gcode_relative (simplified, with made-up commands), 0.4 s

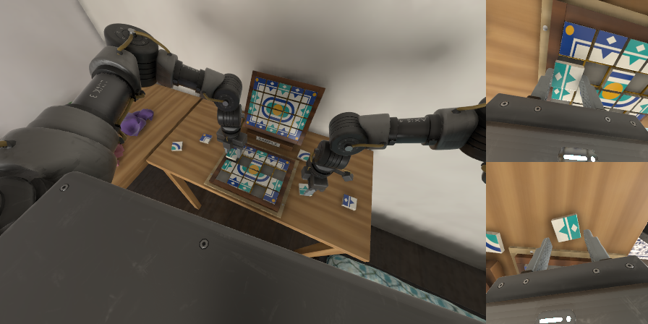R 444 -127 827, 0 1 -100, -98 -21 0, 58. L 492 197 836, -1 0 -100, -11 -99 0, 47. Base. Camera 116 22 1409, 51 18 -84, 33 -95 0

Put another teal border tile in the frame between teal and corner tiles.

T1 G91 G1 X0.0 Y-5.3 Z-3.3 A0.0 B0.1 C0.6 S58.0
T2 G91 G1 X1.5 Y-2.9 Z-2.9 A0.4 B-0.3 C0.4 S41.0
